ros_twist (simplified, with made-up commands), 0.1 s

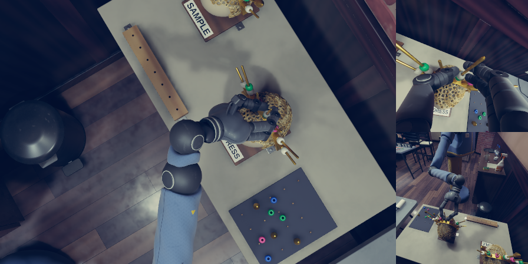R 738 -917 285, 28 -74 -61, -74 -57 35, 9, tips 0 -17 177, 15 11 176, -15 17 178. Base. Camera 574 -757 1520, 9 1 -100, -2 -100 -1

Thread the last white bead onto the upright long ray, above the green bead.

twist: {linear: {x: 0.000, y: 0.000, z: 0.000}, angular: {x: 0.00, y: 0.00, z: 0.00}}
gripper: {position: 0.000}
thumb: {thumb_x: 0.000, thumb_y: -0.017, thumb_z: 0.006}
index: {index_x: 0.000, index_y: 0.000, index_z: 0.000}
middle: {middle_x: 0.000, middle_y: 0.020, middle_z: 0.010}
cmd_vel: {linear: {x: 0.000, y: 0.000}, angular: {z: 0.00}}
